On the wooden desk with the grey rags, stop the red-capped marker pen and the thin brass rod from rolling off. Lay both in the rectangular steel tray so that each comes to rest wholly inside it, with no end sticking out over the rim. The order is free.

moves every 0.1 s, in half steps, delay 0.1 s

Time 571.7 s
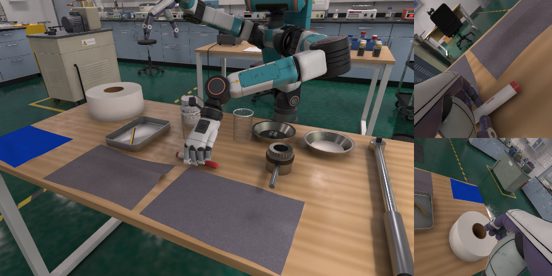C528 R452531522500600500405500470093t515490622i521603619m504605623r487605619l472601598e482514607 L486606410500600500551500586000t518468603i519440604m506465584r492469576l482469568e580539436

Lm500502496r500501496l501500496
Lt500498499m500501496r500501496
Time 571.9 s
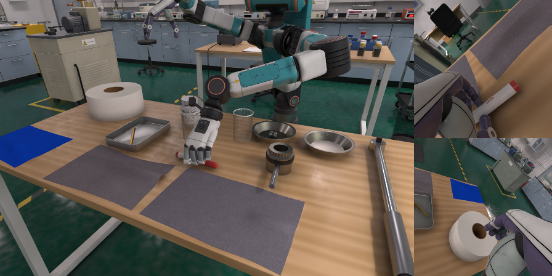C528 R452531522500600500405500470093t515490622i521603619m504605623r487605619l472601598e482514607 L486606410500600500551500586000t518467604i519440604m506466582r492470574l483469566e579539436

Lm500501496r500501496l501500497
L500494502498502500500m500501496r500501496l501500497
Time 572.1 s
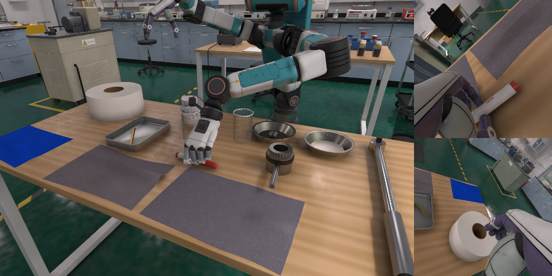C528 R452531522500600500405500470093t515490622i521603619m504605623r487605619l472601598e482514607 L486606410500600500551500586000t518466604i519440604m506467579r492471572l483469563e579539436

L495488505500504500500
L492478509502508500500m500500497r500500496
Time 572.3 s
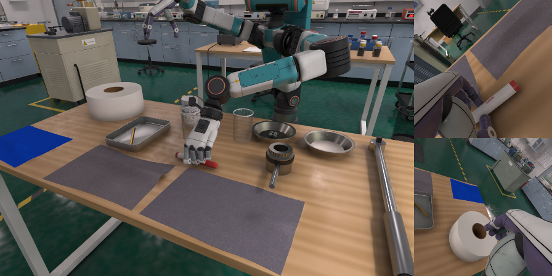C528 R452531522500600500405500470093t515490622i521603619m504605623r487605619l472601598e482514607 L486606410500600500552500586000t518466604i519440604m506468577r492471570l483469561e579538436

L488468512502512500500
L481458519500516500500
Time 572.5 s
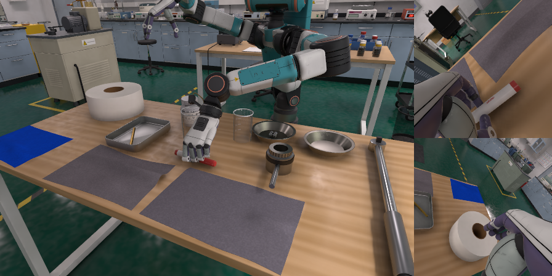C528 R452531522500600500405500470093t515490622i521603619m504605623r487605619l472601598e482514607 L485604411500600501554499584000t518467604i519440604m507468575r492471568l483469560e580538436

L471452528502520498500t499498498i501506498m500500498r500500497
L455450537502524498500
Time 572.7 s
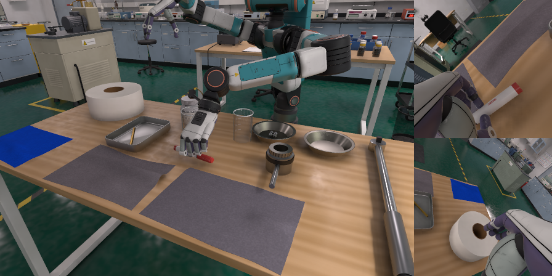C528 R452531522500600500405500469093t515490622i521603619m504605623r487605619l472601598e482514607 L483600413500600501559499581000t518467604i519440604m507468574r492471567l483469559e580537436

L440450545502528498500
L431456552501532496500
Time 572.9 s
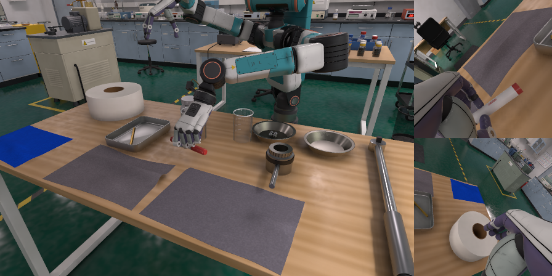C528 R452531522500600500405500470093t515490622i521603619m504605623r487605619l472601598e482514607 L479594417501600502566498575000t518467604i519441604m507468573r492471567l483469559e577535436

L426466555501532496500e434476520
L428476559498530498500
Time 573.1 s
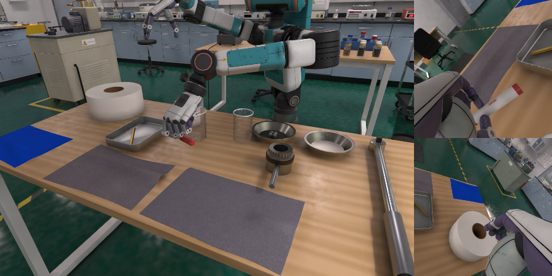C528 R452531523500600500405500470093t515490622i521603619m504605623r487605619l472601598e482514607 L471590422503600502574497567000t518467604i519441604m507468572r492471567l483469559e571533438

L431482564498530500500
R502498498 L436494569498530500500
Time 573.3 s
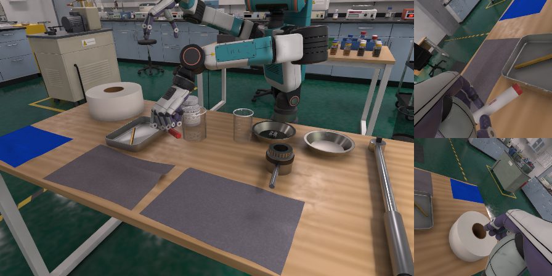C528 R452531523500600500405500470093t515490622i521603619m504605623r487605619l472601598e482514607 L463587429504600501581496558000t518467604i519441604m507468572r492471567l483469559e564531440

L440502573498530502500
L443510576498532502500e454502523
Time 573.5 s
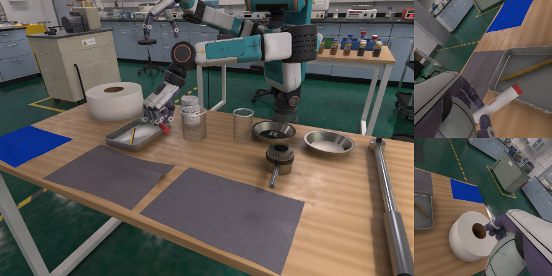C528 R452531522500600500405500470093t515490622i521603619m504605623r487605619l472601598e482514607 L456586436505600500588496548000t518467604i519441604m507468572r492471567l483469559e557531443

L447516579497532504500e456502523
L452522571499528504500e460508522
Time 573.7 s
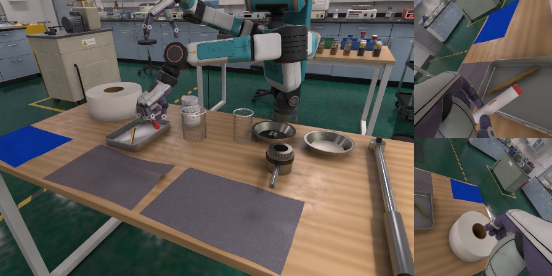C528 R452531522500600500405500470093t515490622i521603619m504605623r487605619l472601598e482514607 L449587445504600498593497537000t518467604i519441604m507468572r492471567l483469559e552531445

L460528558501526504500
L471528542503520505500
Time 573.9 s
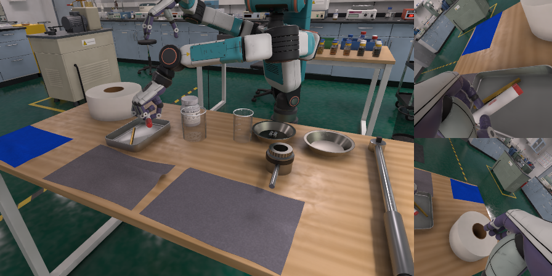C528 R452531522500600500405500470093t515490622i521603619m504605623r487605619l472601598e482514607 L444590453503600497596498527000t518467605i519441604m507468572r492471567l483469559e547532448

L479526527503514505500
L488518514503510505500
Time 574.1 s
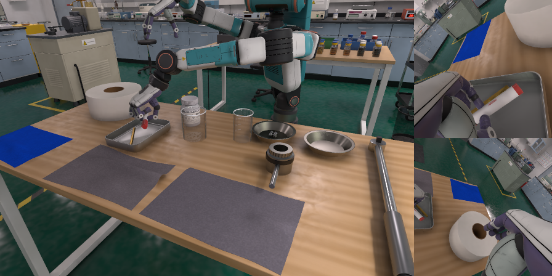C528 R452531522500600500405500470093t515490622i521603619m504605623r487605619l472601598e482514607 L440593457501600498598499519000t518467605i519441604m507468572r492471567l483469559e544534449

L495508505502504502500
hold
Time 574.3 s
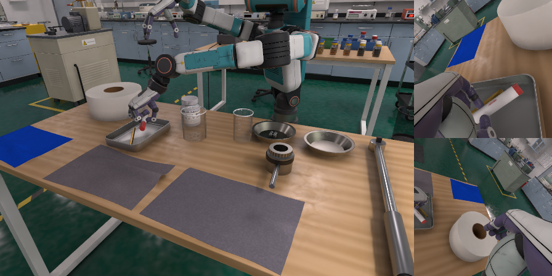C528 R452531522500600500405500470093t515490622i521603619m504605623r487605619l472601598e482514607 L438595459500600499599500515000t518467605i519441604m507468572r492471567l483469559e543536450

hold
hold
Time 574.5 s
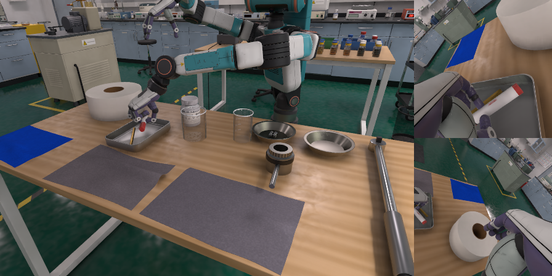C528 R452531522500600500405500470093t515490622i521603619m504605623r487605619l472601598e482514607 L438596459500600499599500515000t518467605i519441604m507468572r492471567l483469559e543536450

L502512498
L502526500
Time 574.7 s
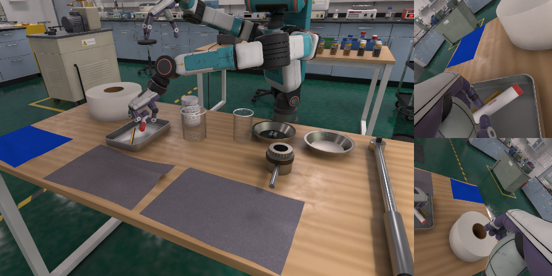C528 R452531522500600500405500470093t515490622i521603619m504605623r487605619l472601598e482514607 L438596459500600499599500515000t518467605i519441604m507468572r492471567l483469559e543536450

L502532500
L500528500
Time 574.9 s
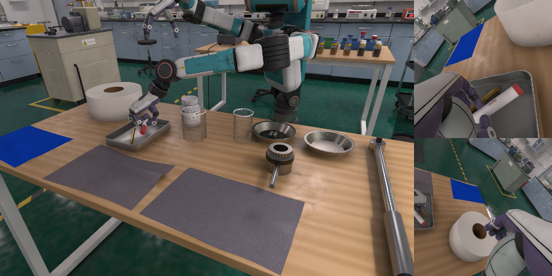C528 R452531522500600500405500470093t515490622i521603619m504605623r487605619l472601598e482514607 L438599459500600499599500515000t518467605i519441604m507468572r492471567l483469559e543538450

L500520500
L502514500502500500500
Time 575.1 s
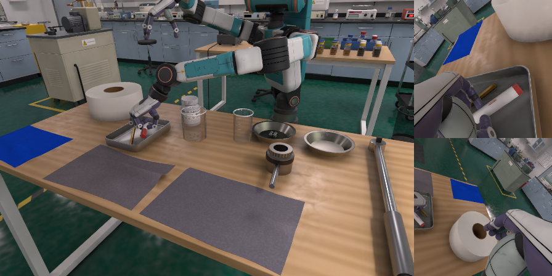C528 R452531522500600500405500470093t515490622i521603619m504605623r487605619l472601598e482514607 L438602459500600499599500515000t518467605i519441604m507468572r492471567l483469559e543539450

L502510500
L500506498
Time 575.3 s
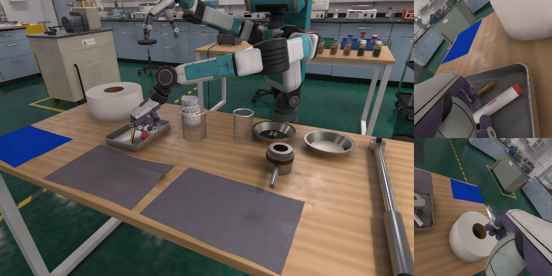C528 R452531522500600500405500470093t515490622i521603619m504605623r487605619l472601598e482514607 L439604459500600500599500515000t518467604i519441604m507468572r492471567l483469559e543540450

L500504500
hold
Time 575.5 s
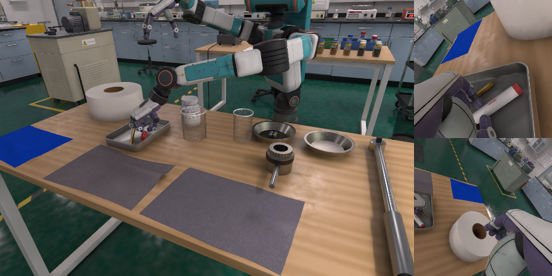C528 R452531522500600500405500470093t515490622i521603619m504605623r487605619l472601598e482514607 L438604459500600500599500515000t518467604i519441604m507468572r492471567l483469559e543540450

R500500500
L502502500
L502502498
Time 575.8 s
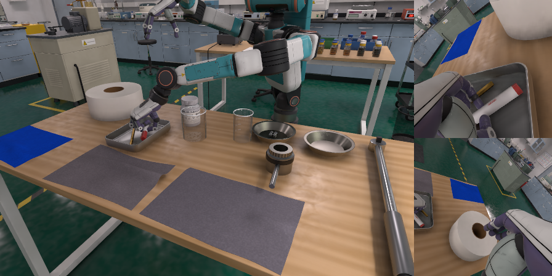C528 R452531523500600500405500470093t515490622i521603619m504605623r487605619l472601598e482514607 L438604459500600500599500515000t518467604i519441604m507468572r492471567l483469559e543541450

Li501504498
Lt500499499i500501499r500500499l500500501
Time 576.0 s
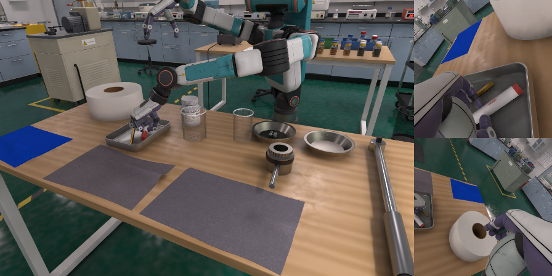C528 R452531523500600500405500470093t515490622i521603619m504605623r487605619l472601598e482514607 L438604459500600500599500515000t518467604i519441604m507468572r492471567l483469559e543541450

Lt500501500i500499500r500500501l499500500
Lr499500500l501500500
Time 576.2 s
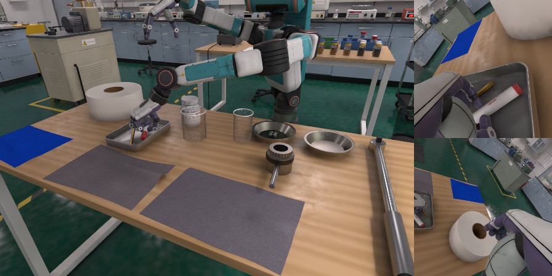C528 R452531522500600500405500470093t515490622i521603619m504605623r487605619l472601598e482514607 L438604459500600500599500515000t518467604i519440604m507468572r492471567l483469559e543541450

Lt500502500i500499500r500500499l501500500
Lt500502500r500500499l501500500
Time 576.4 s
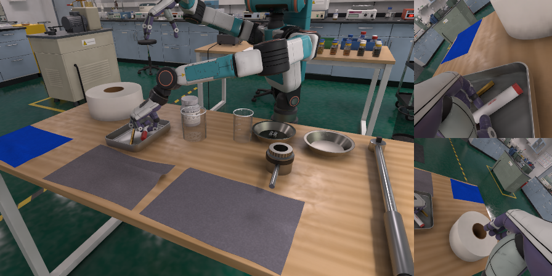C528 R452531522500600500405500469093t515490622i521603619m504605623r487605619l472601598e482514607 L438604459500600500599500515000t518467604i519439604m507468572r492471567l483469559e543541450

L500502502t500504501i499497501
Lt499508501i498492501m500499503r500500503l500500502
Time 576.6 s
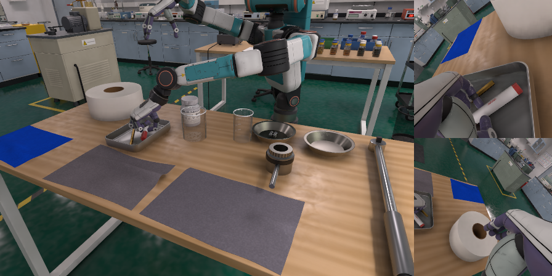C528 R452531522500600500405500469093t515490622i521603619m504605623r487605619l472601598e482514607 L439605459500600500599500515000t518468604i519439604m507468572r492471567l483469559e543541450

R500498500 Lt499510500i498488501m500498507r499498505l499499505
R500498500 Lt499506499i499492500m500499506r499499506l499500505
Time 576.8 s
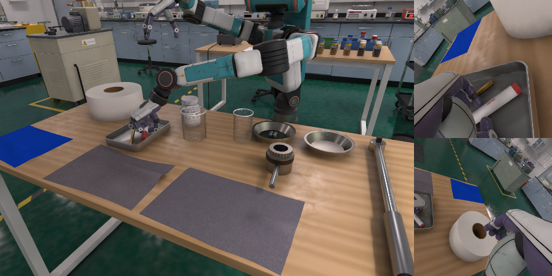C528 R452531522500600500405500470093t515490622i521603619m504605623r487605619l472601598e482514607 L438605459500600500599500515005t518472605i518436605m507468573r492471567l483469559e543541450

Lt500501499m500500507r499498505l499499508
Lm500498508
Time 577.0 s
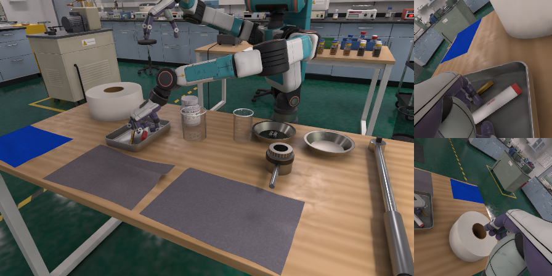C528 R452531522500600500405500470093t515490622i521603619m504605623r487605619l472601598e482514607 L438605459500600500599500515015t517477604i517428605m507466578r492470571l482469562e543541450

L502496500m500497507r500499503l500499506e498490502
L500486500499498496500r500499503
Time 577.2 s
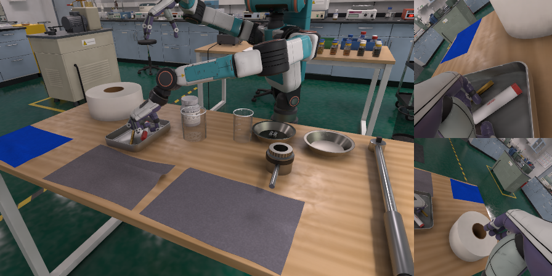C528 R452531522500600500405500470093t515490622i521603619m504605623r487605619l472601598e482514607 L438605459500600500599500515014t517477604i517428605m507467582r491469574l482469566e543541450

L500474502497496493500
L504460503497496493500m500499501r500500502l500499502
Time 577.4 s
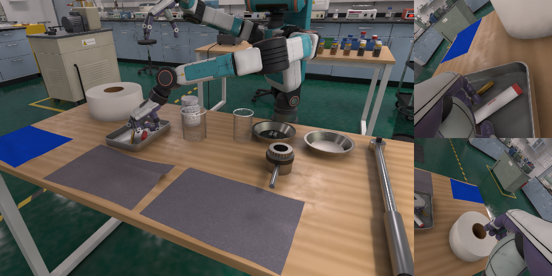C528 R452531522500600500405500470093t515490622i521603619m504605623r487605619l472601598e482514607 L438604459501600500599499515015t517476604i517428605m507464586r491469576l482469569e542539451

L512444502499496494500
L524428502499494496500
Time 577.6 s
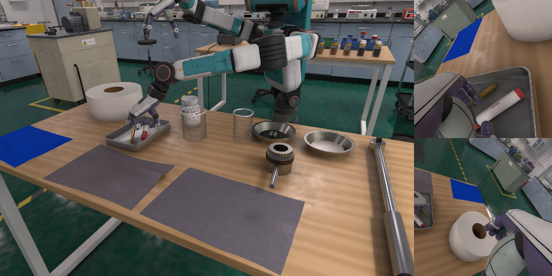C528 R452531522500600500405500470093t515490622i521603619m504605623r487605619l472601598e482514607 L439600459503600499599497517015t517476604i517428605m507464586r491468578l482468570e541537451

L534420501
L540416502500496502500e539456482
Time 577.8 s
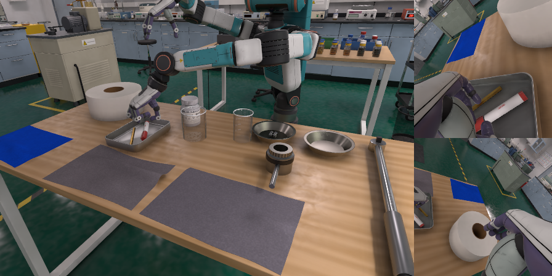C528 R452531522500600500405500470093t515490622i521603619m504605623r487605619l472601598e482514607 L441592460505600499598495519015t517476604i517428605m507463586r491469579l482468570e543533450

L542418503501494504500
L538428502501494506500
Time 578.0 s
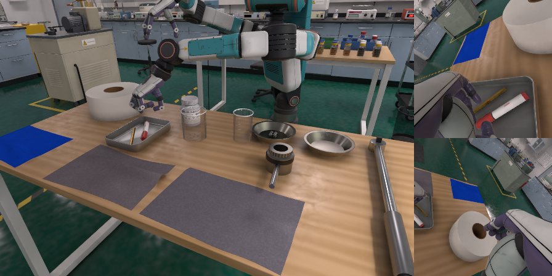C528 R452531522500600500405500470093t515490622i521603619m504605623r487605619l472601598e482514607 L445583460504600498598496520015t517476604i517428605m507463586r491469579l481468570e548529448

L532440501501496504500
L526454502502498502500
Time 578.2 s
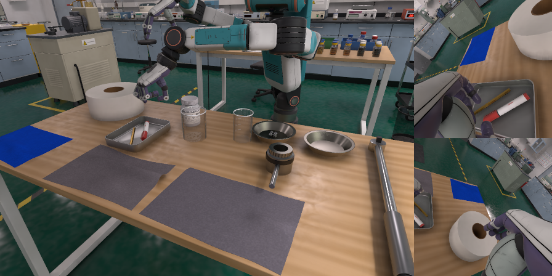C528 R452531522500600500405500470093t515490622i521603619m504605623r487605619l472601598e482514607 L449575460502600499597499523015t517476604i517428605m507463586r491469579l481468570e553526446

L518466503502498502500
L510484500
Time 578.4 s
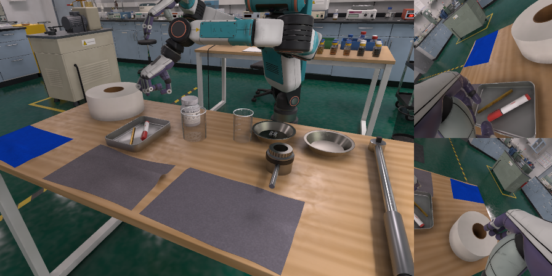C528 R452531522500600500405500470093t515490622i521603619m504605623r487605619l472601598e482514607 L452570460500600499597500524015t517476604i517428605m507463586r491469579l481468570e556524445

hold
hold
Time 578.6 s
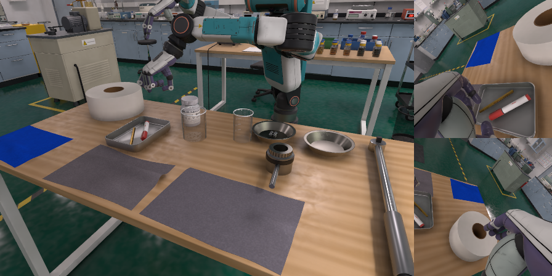C528 R452531522500600500405500470093t515490622i521603619m504605623r487605619l472601598e482514607 L453568460500600500597500524015t517476604i517428605m507463586r491469579l481468570e557524444

hold
hold
